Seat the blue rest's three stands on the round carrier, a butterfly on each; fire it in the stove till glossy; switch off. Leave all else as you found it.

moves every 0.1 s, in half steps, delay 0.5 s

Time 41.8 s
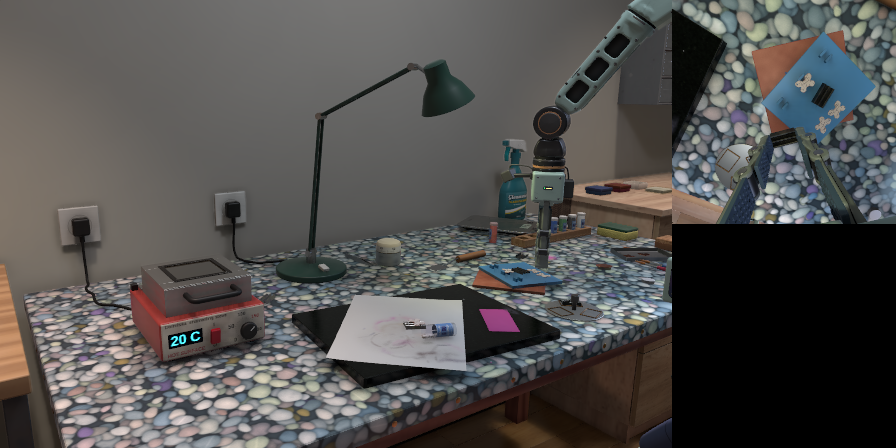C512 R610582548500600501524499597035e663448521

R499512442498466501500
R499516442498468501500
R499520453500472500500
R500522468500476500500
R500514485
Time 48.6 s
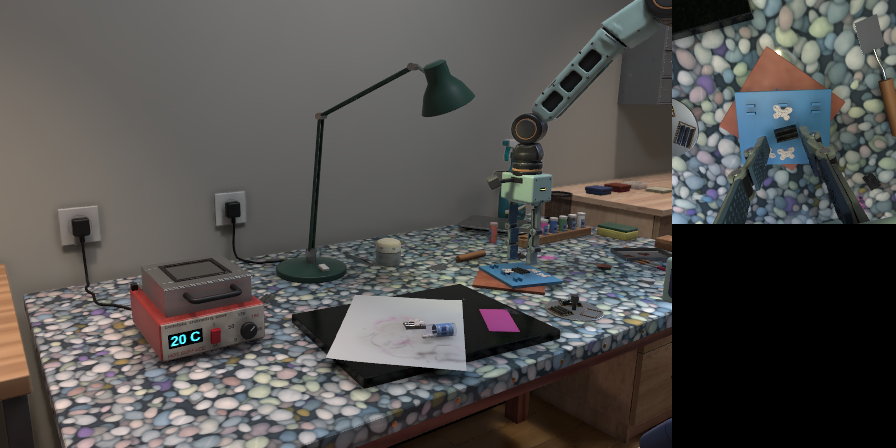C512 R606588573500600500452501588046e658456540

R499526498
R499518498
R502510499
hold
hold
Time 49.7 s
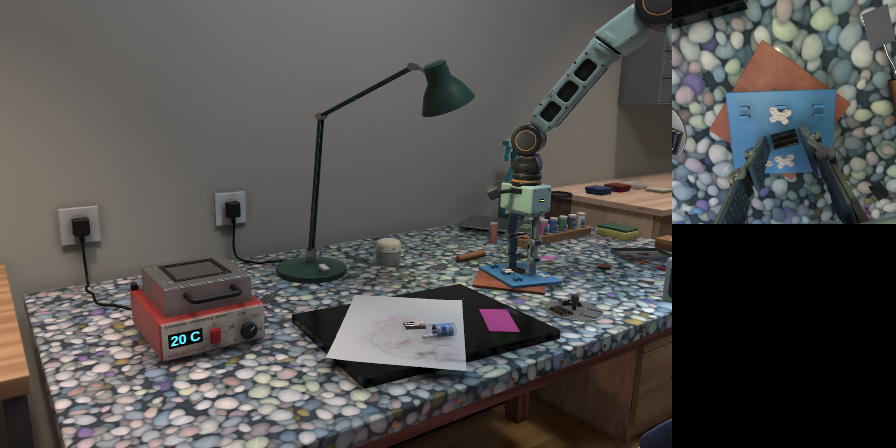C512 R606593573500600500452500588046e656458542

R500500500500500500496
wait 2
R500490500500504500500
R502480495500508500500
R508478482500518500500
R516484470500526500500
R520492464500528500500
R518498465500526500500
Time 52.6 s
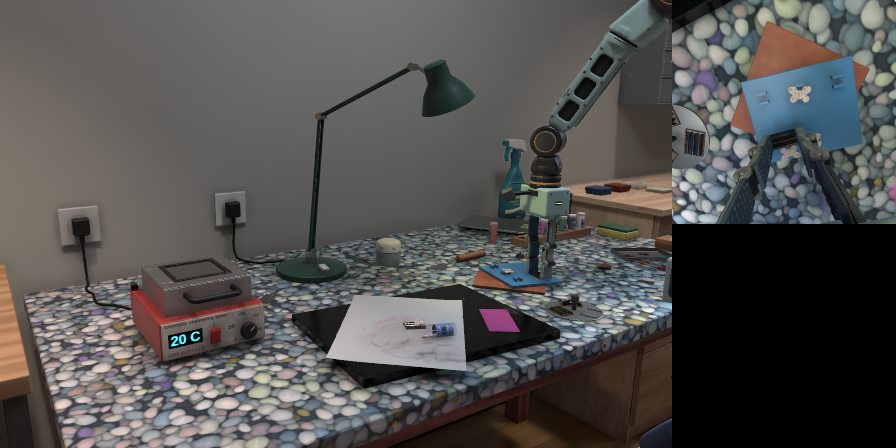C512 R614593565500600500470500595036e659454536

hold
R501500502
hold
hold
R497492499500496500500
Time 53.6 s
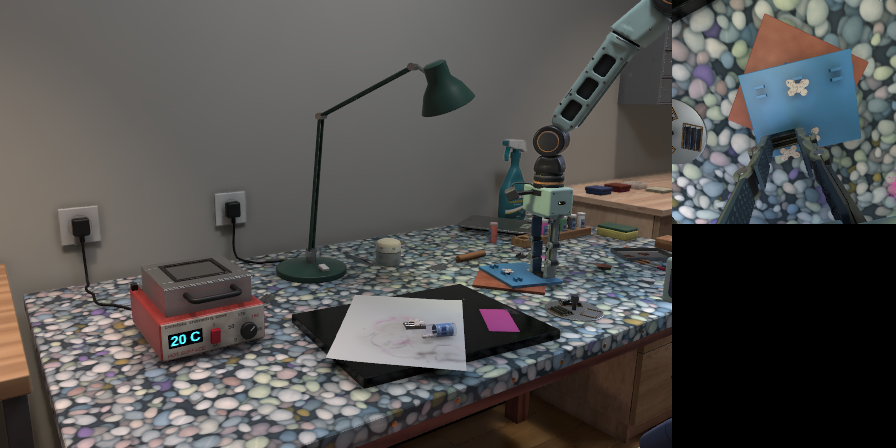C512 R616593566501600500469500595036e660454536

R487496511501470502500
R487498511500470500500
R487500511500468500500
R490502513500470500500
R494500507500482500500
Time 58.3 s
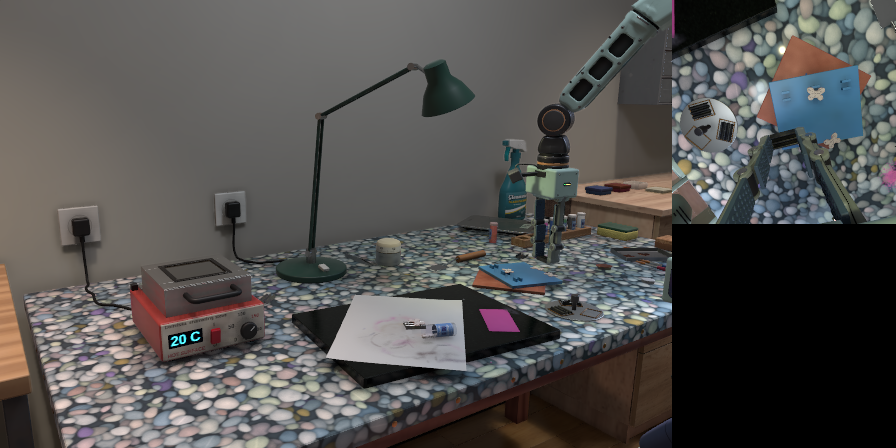C512 R615582555500600501473499596036e667448525

R512500448498536501500
R512500448498538501500
R513502450499536498500
R513504450499536498500
R511506451500536500500
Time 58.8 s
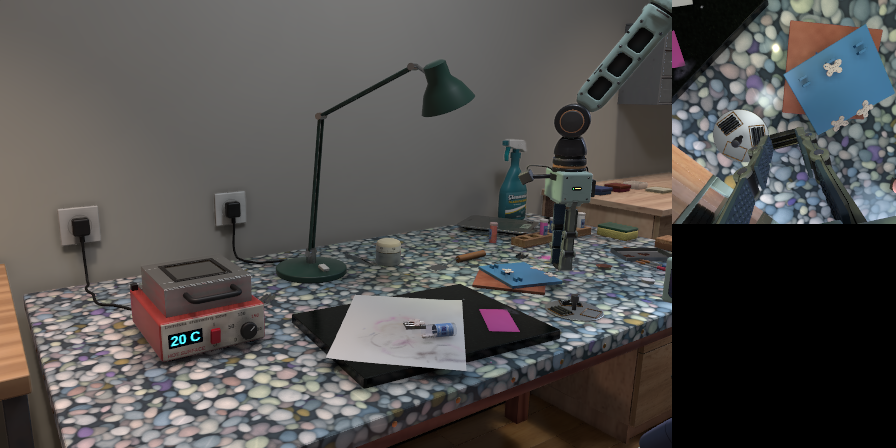C512 R619582539500600500511500599036e670445517

R510510449500536500500
R509514451500536500500
R507520458498534501500
R505522468498528501500
R503516481500518500500
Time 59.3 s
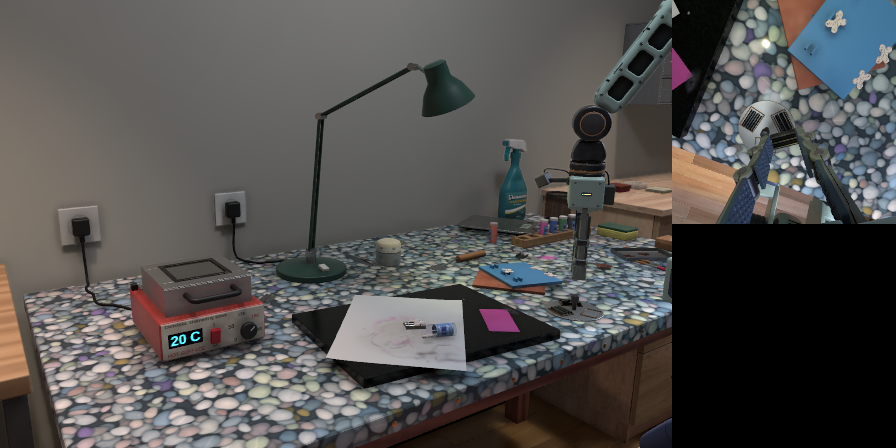C512 R621583527500600500541499591036e673444510

hold
hold
hold
R500518500
R500534500
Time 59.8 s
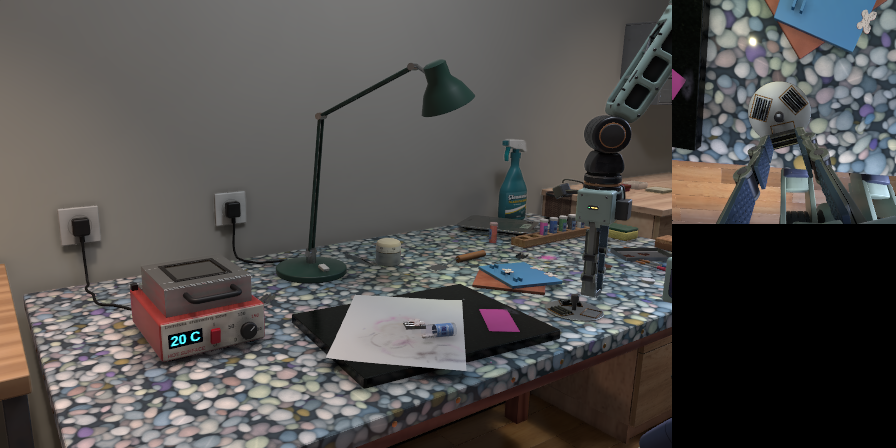C512 R623587517500600501564499577036e671444509

R500536500
R502528499498498501500
R502520499
R500514500500500500500
hold
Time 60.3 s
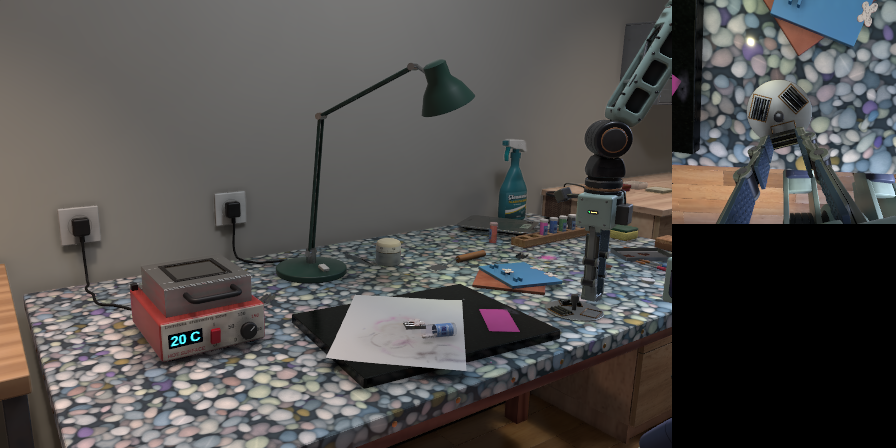C512 R623591517500600500564500577036e667445511

R498502501
hold
hold
R500500500500500500510
hold
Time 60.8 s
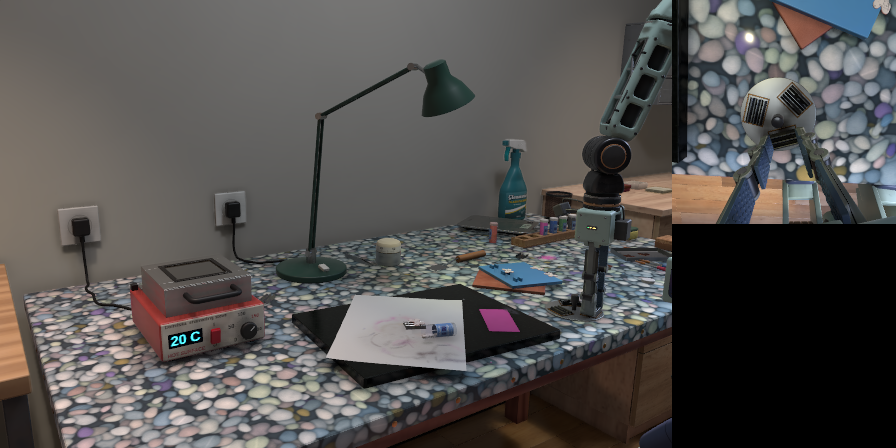C512 R623596517500600500564500577036e661447514

hold
hold
hold
hold
R500482500500498500491
R501462502500492500500
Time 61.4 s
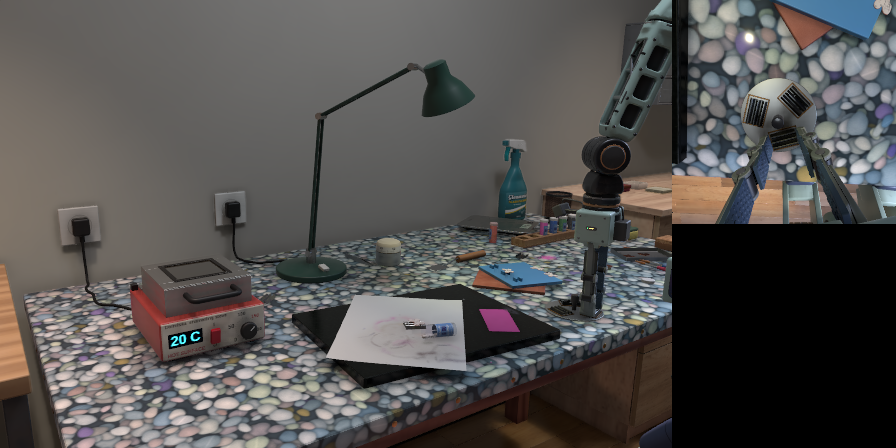C512 R623596517500600500564500577046e661447514

R502442510500480500500
R501434523500470500500
R502444549500464500500
R504468571500462500500
R505490584499462498500
R506504586500462500500
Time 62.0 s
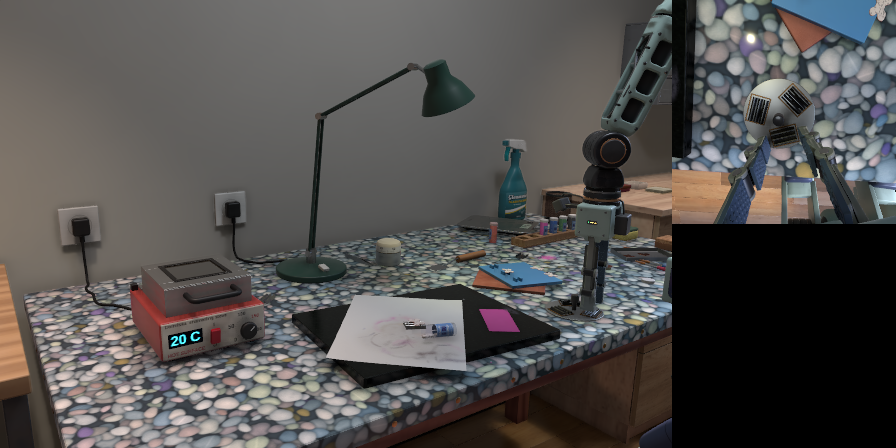C512 R623591517500600500560500580037e669445510

R508514585500462500500
R507516588502462499500
R507518588502460499500
R508520585502460499500
R507524583503462501500
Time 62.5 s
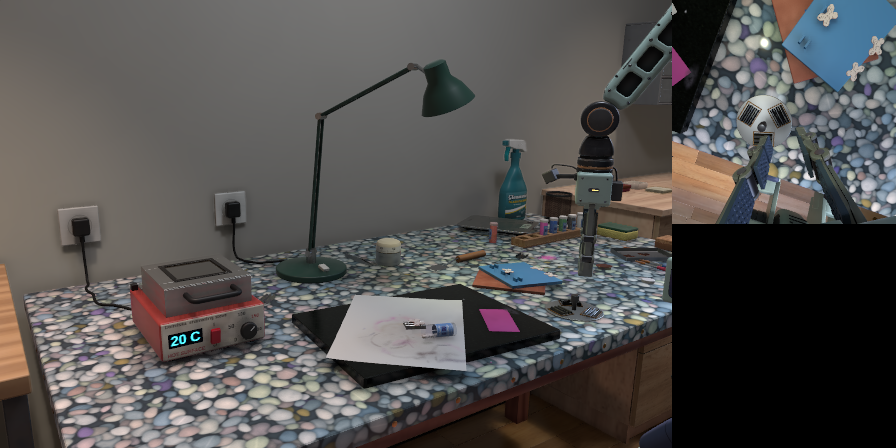C512 R624581536500600499526501596037e675444512

R505528578503464501500
R504530561500470500500
R503526540500478500500
R502516521503488501500
hold
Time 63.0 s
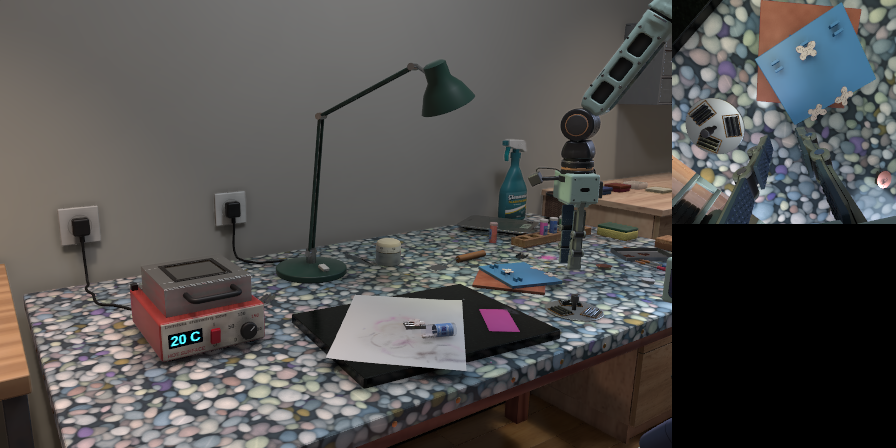C512 R626585558500600499494501600037e669448527

hold
hold
R497512499
R495520498
R495518498
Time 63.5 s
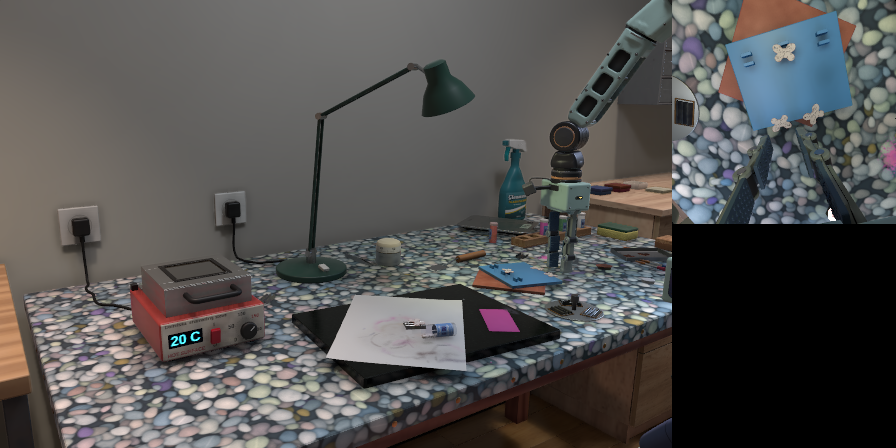C512 R627592570500600500473500596037e667452536

R497510499
R495504498
R493500498
R495500498
hold
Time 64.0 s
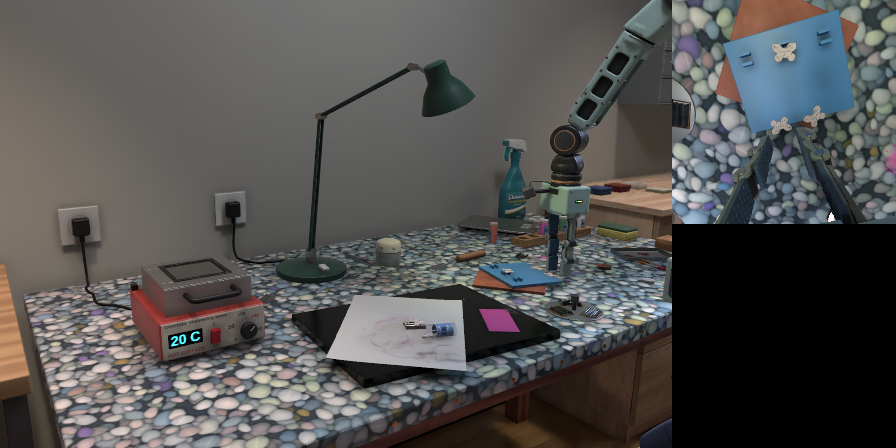C512 R627594569500600500473500596037e665453537

R500500500
hold
R500500500500500500490
hold
hold
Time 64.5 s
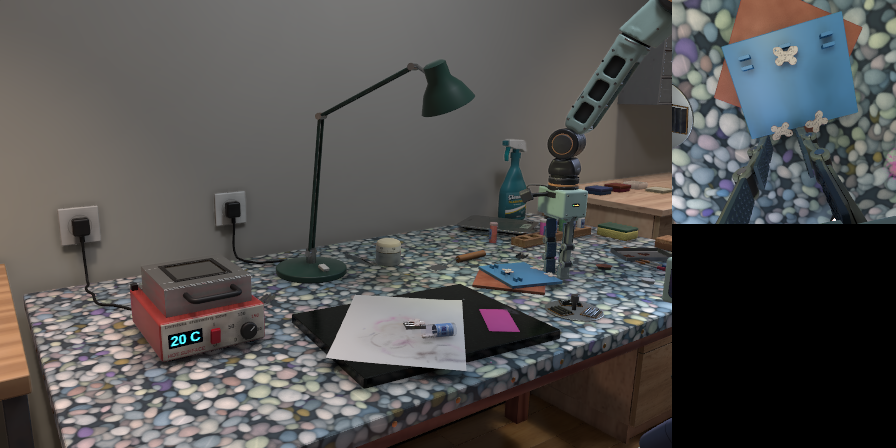C512 R625595569500600500473500596037e664453538

hold
hold
hold
R500482500500504500500
R500464496500508500500
R501450480500518500500
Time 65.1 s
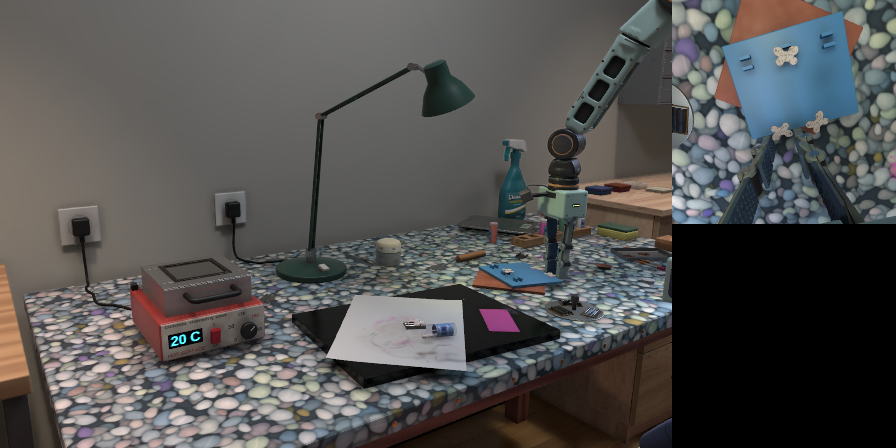C512 R625595569500600500473500596028e664453538

R502444461499530498500
R501458442499536498500
R501476426500538500500
R503488419500538500500
R503494415500538500500
R501500416499538498500
R501502416497538499500
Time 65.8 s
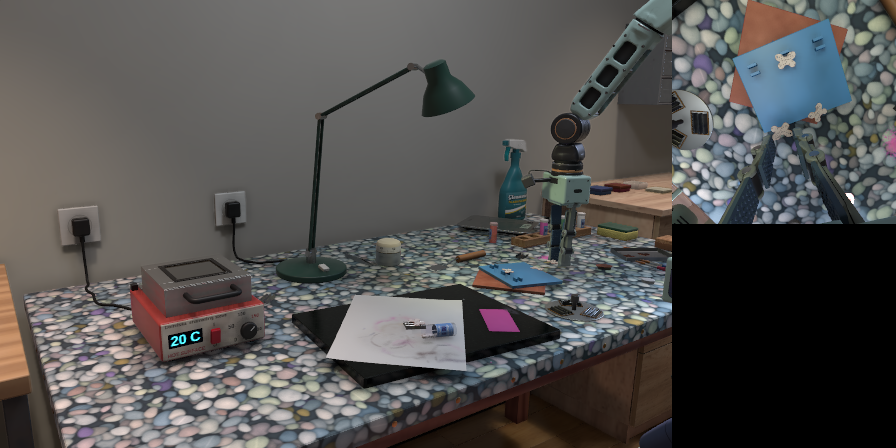C512 R625584563500600500491500600028e670447525

R502502418498538501500
R502504418498538501500
R502510418498538501500
R500514425499536498500
R497512449499524498500
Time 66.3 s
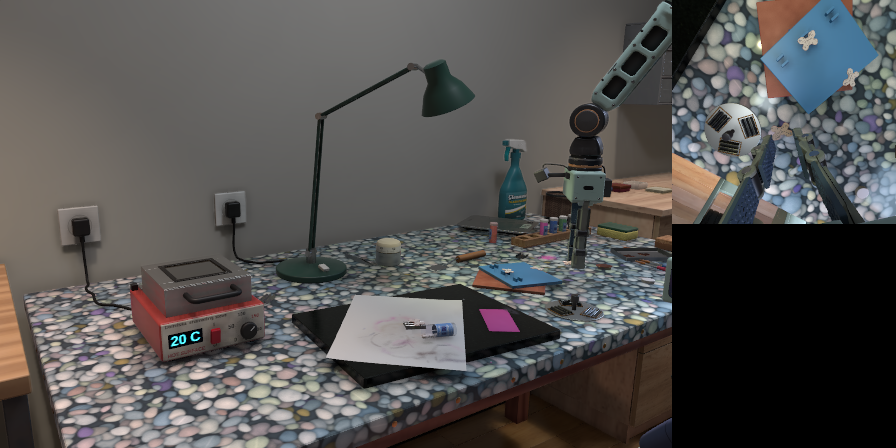C512 R626582540500600501526499596028e674444512

R498508479498510501500
hold
hold
hold
R498504494496506495500
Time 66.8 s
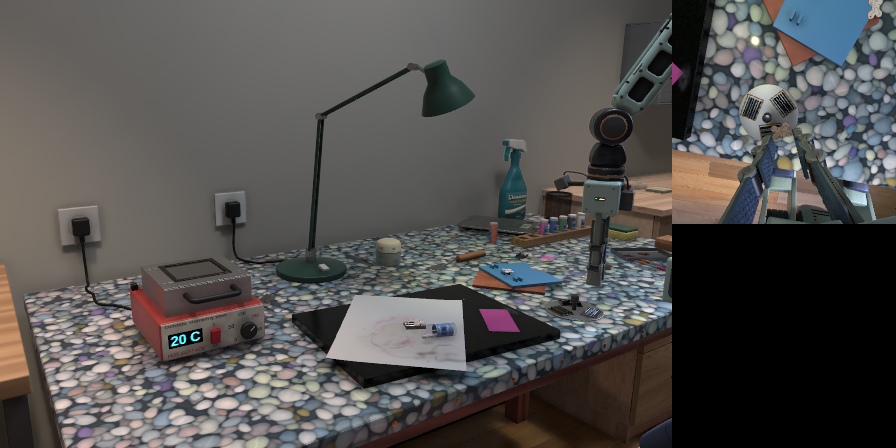C512 R626584519501600501557499582028e675443507

R499510487493510492500
R499518486493510494500
R499522487496508495500
R499526492
R499528498
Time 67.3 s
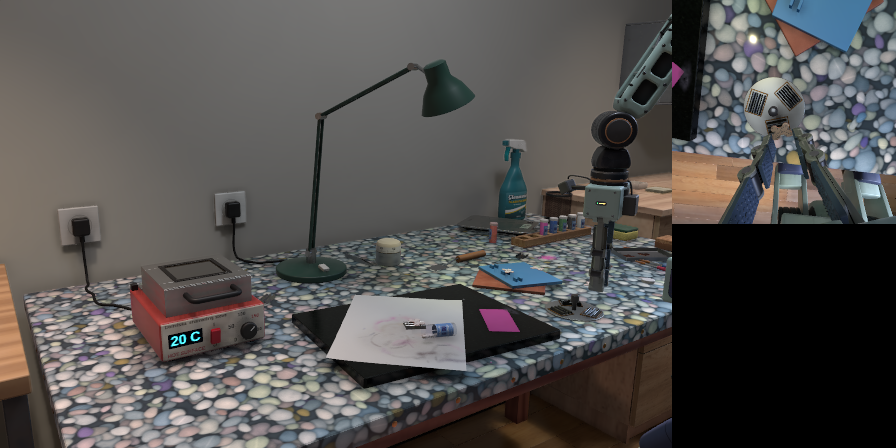C512 R626585518500600500559500581028e674443508

R502524499
R502518499
R500514500
R500510500
R500506500
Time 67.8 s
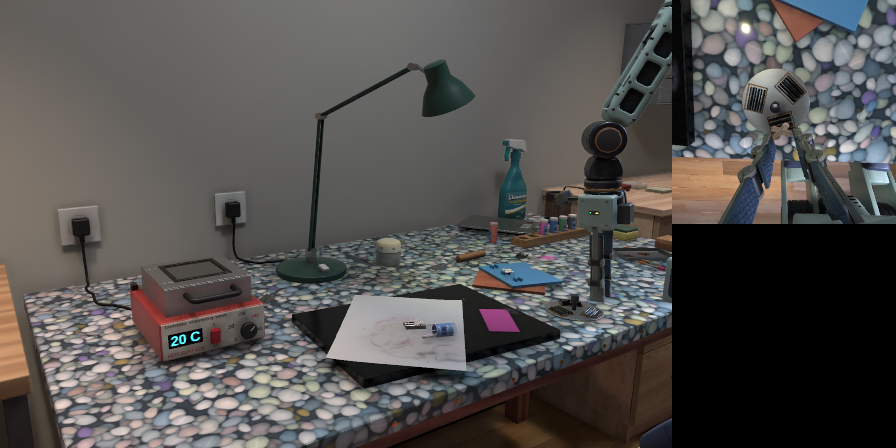C512 R626590515505600496564500576028e666446513

hold
hold
hold
R500500500500500500508
hold
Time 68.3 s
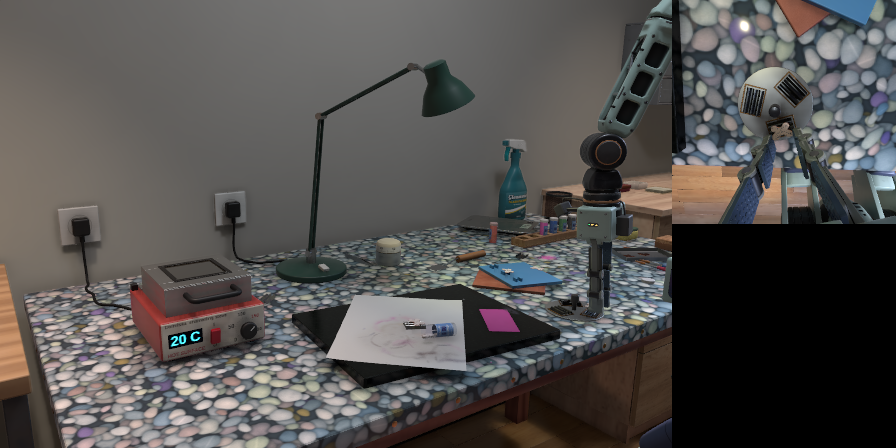C512 R626595515505600496565500576028e662447515

hold
hold
hold
hold
R500482500500498500496
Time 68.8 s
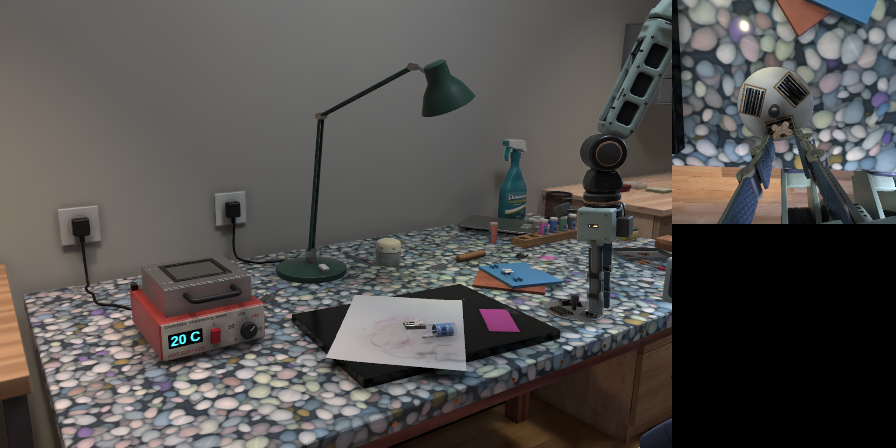C512 R626595515505600496564500576036e662447515

R499462503500494500500
R500440517501486502500
R499430537499474503500
R499446567499468503500
R496474594499466503500
R495500607501466502500
R498512610501464504500
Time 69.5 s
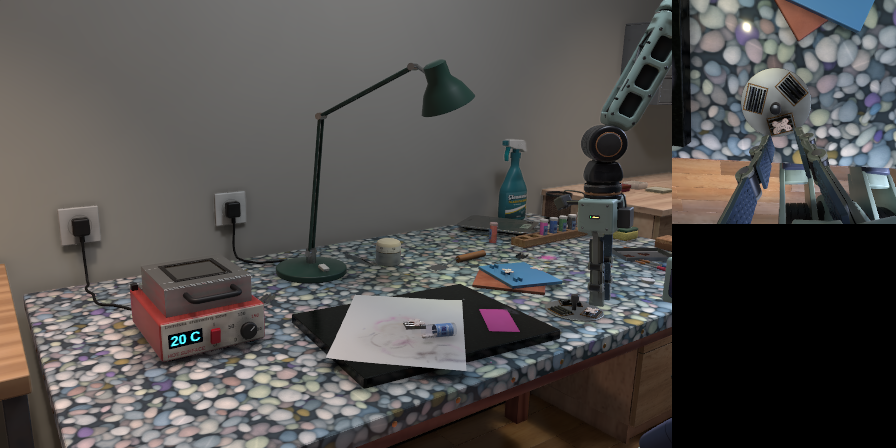C512 R626587516505600496560500580032e670444511

R498518610501464504500
R498518608503464503500
R496520609503464503500
R496522609503464503500
R498526604503466503500
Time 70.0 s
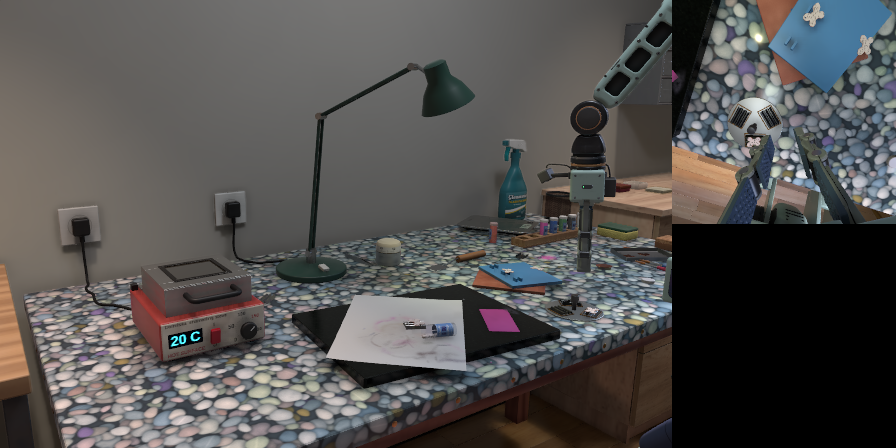C512 R625581540503600497532502595032e673444515

R498530593503468503500
R497532570503476503500
R498530544503484501500
R499516520503492501500
hold
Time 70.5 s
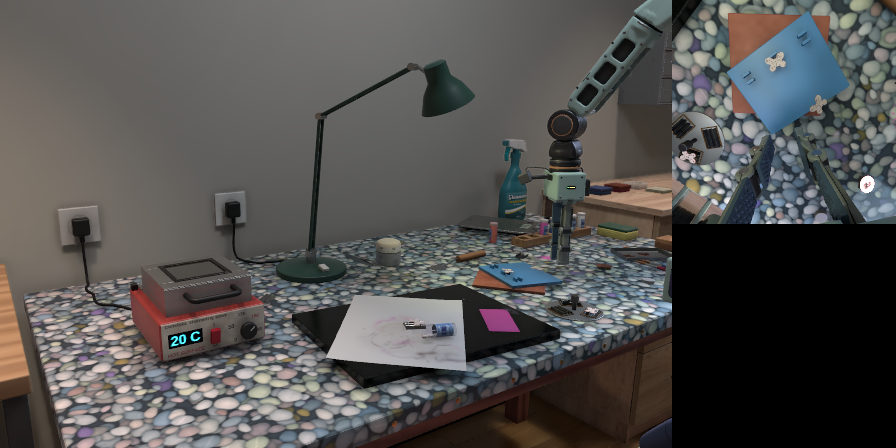C512 R625587570501600498499502600032e667450533

hold
hold
R503512501500498500485
R504522500
R502520499
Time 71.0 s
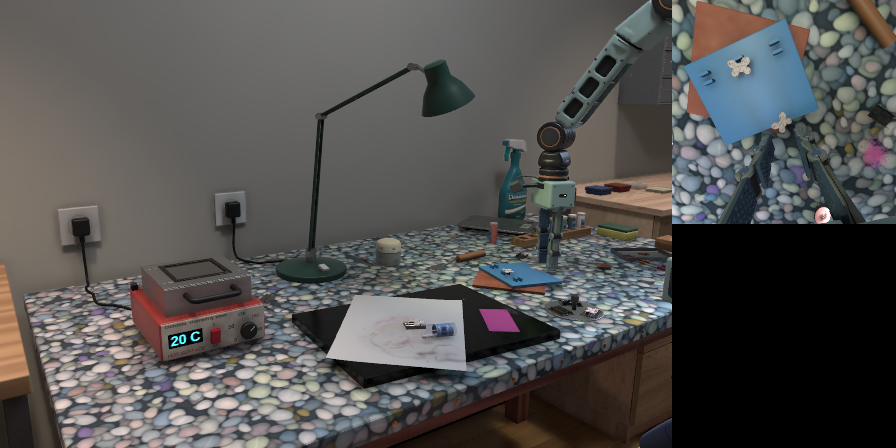C512 R624592581500600499486501599032e665455542

R497510499
R494502500
R492500501
hold
hold
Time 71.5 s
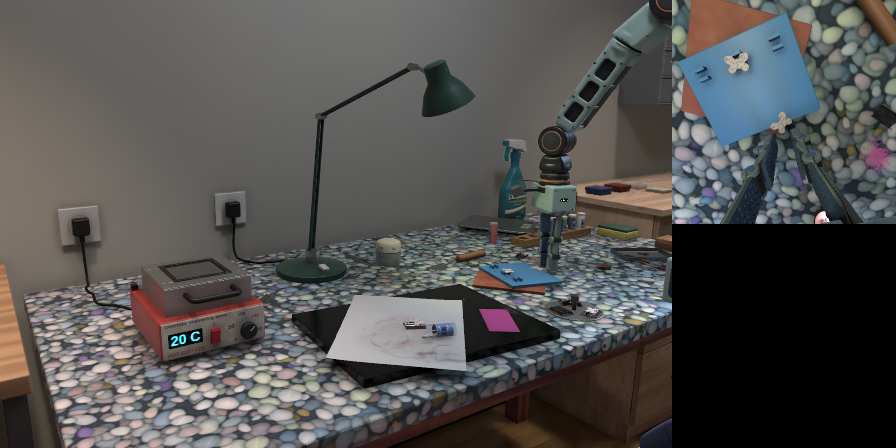C512 R625595581500600499485501599017e664456544

R499500498
hold
hold
hold
R500500500500500500491
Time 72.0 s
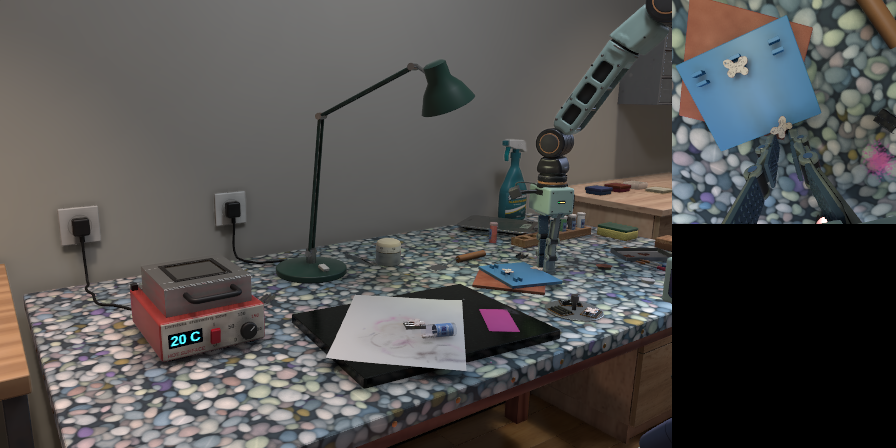C512 R624596581500600499485501599017e663457544

hold
hold
hold
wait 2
R500484500500496500500
R502466499500490500500
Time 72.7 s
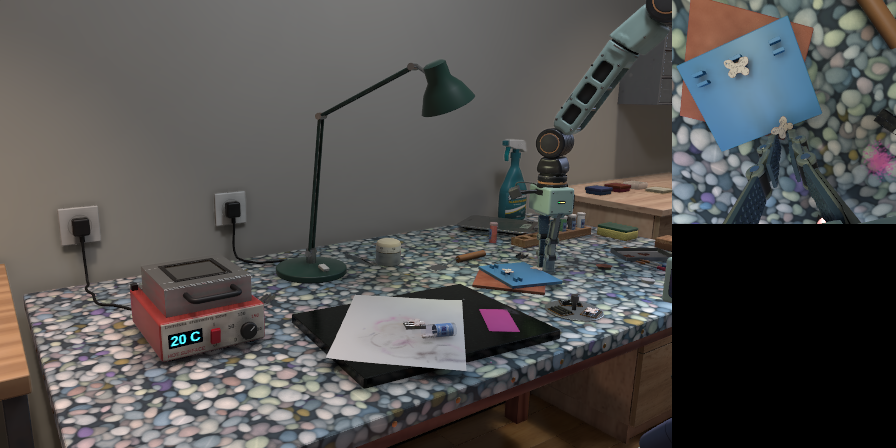C512 R624596580500600499485501599009e663457544

R501456491502480499500
R499456481500470500500
R496462469500464500500
R497472458500464500500
R495482450499464498500
R495488450498464501500
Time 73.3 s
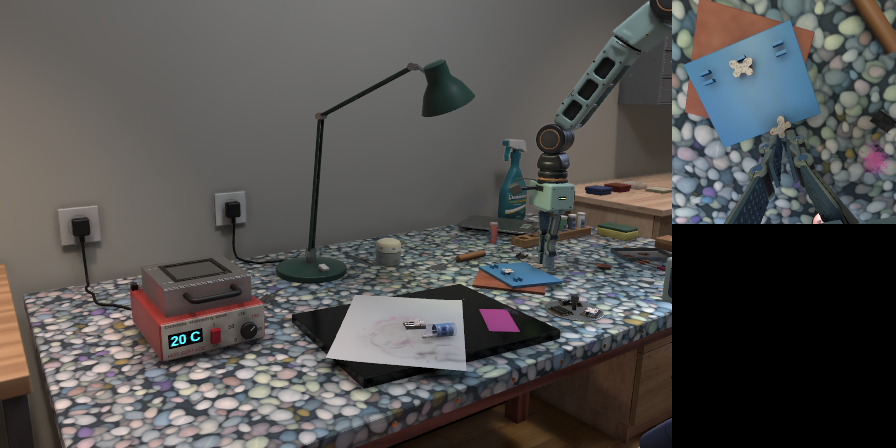C512 R624591580500600500480500598009e666454541

R497492448498462501500
R497496448500462500500
R494500446500464500500
R494500446498464501500
R497500448497464499500
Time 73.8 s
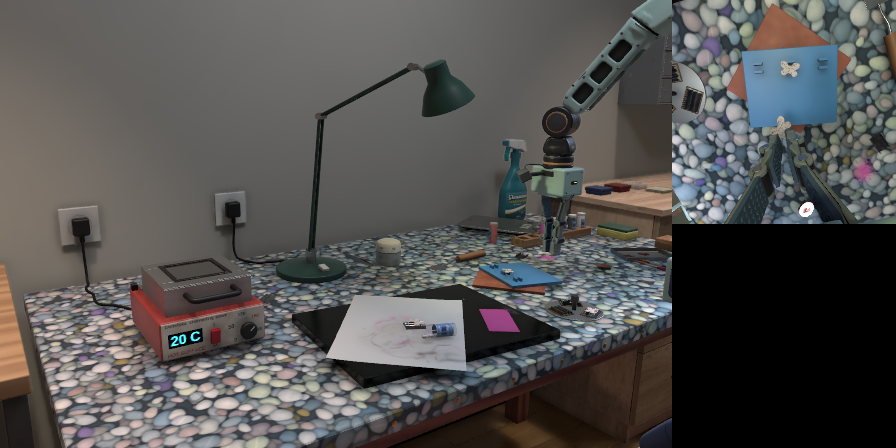C512 R623583568500600500446500584009e671449532

R497502448498464501500
R495504448498464501500
R496506446500462500500
R495508448500462500500
R495512450498464501500
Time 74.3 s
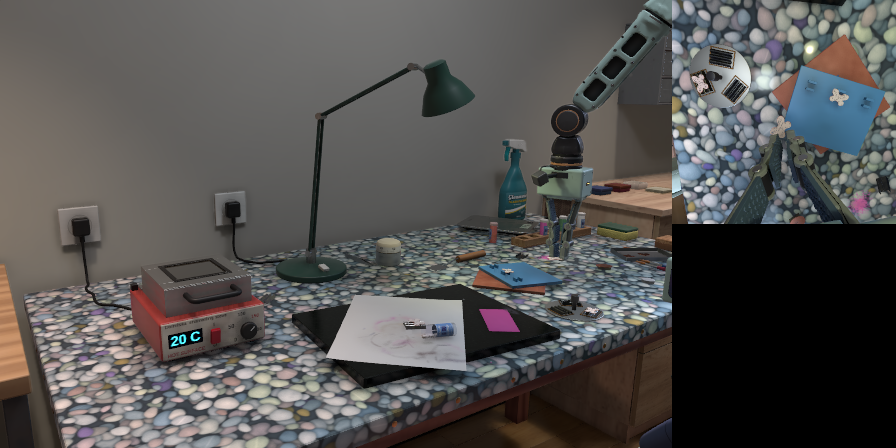C512 R621582555500600500422500563009e672447526

R497520458498468501500
R498524467498472501500
R499516481500484500500
hold
hold
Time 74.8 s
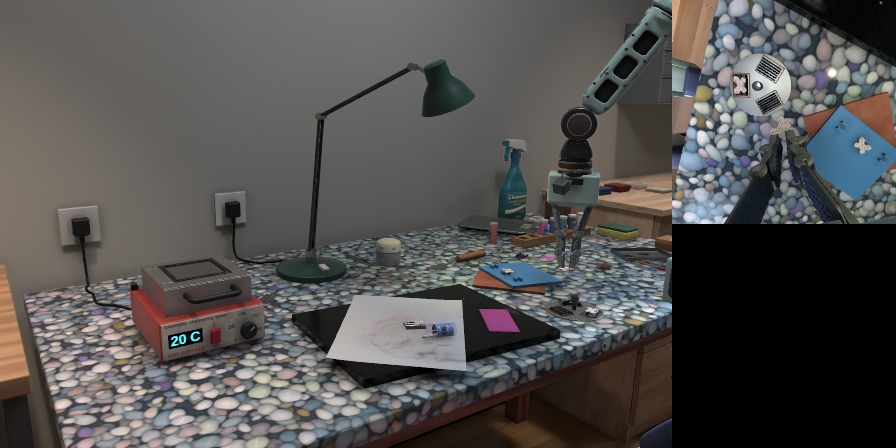C512 R620584541500600500405500532009e672446522

hold
hold
R503516501500504500500
R507530502500508500500
R505530502500508500500
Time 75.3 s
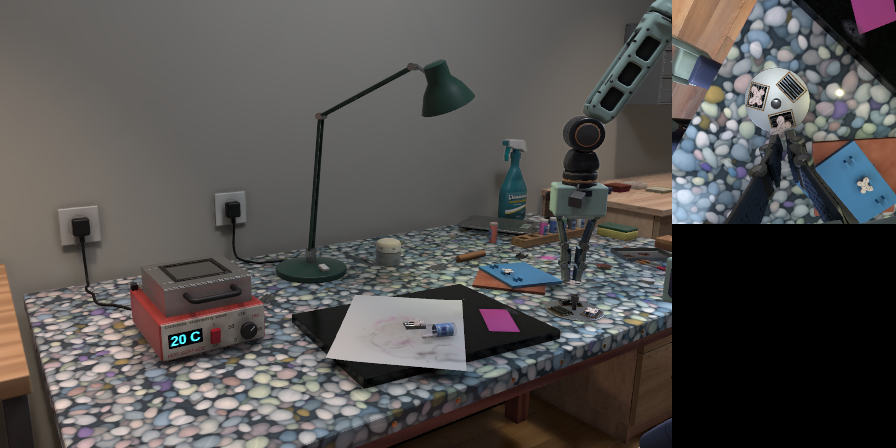C512 R620588535500600500401500516009e670447523

R504524500
R502518499
R500514500
R500506500
hold
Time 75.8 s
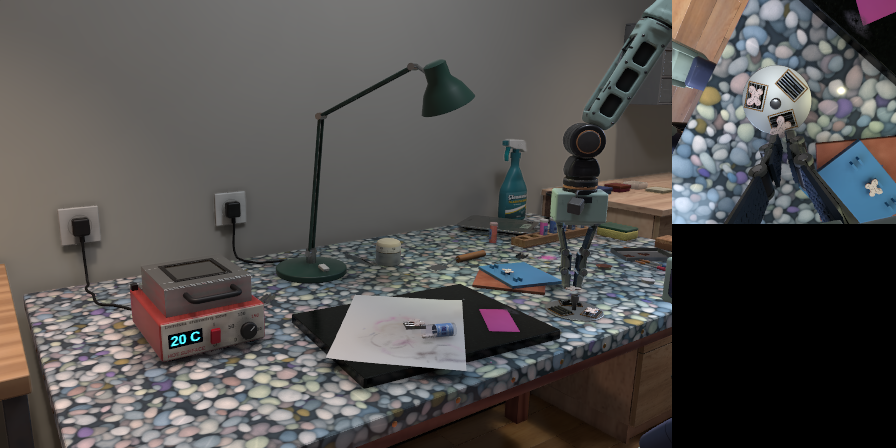C512 R621592535500600500402500521009e666448526

hold
R500500500500500500509
hold
hold
hold
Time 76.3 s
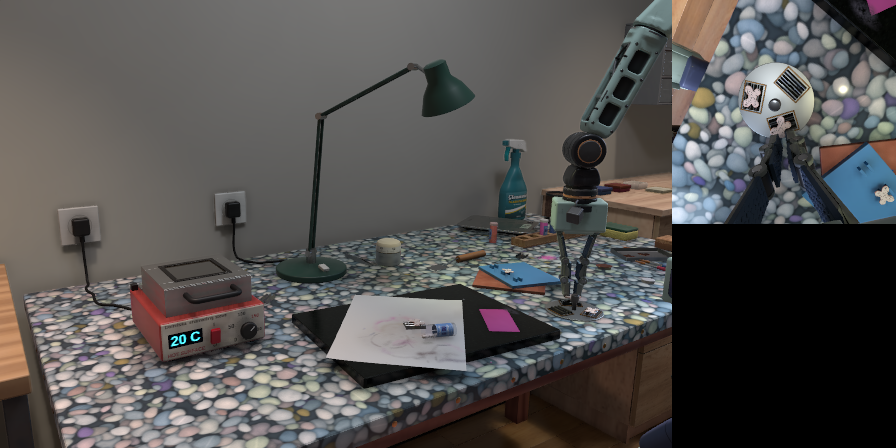C512 R621595535500600500402500521009e664450528

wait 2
R500484500500500500524
R497466503500498500500
R486450518500492500500
R473444536498488501500
R456458558498484501500
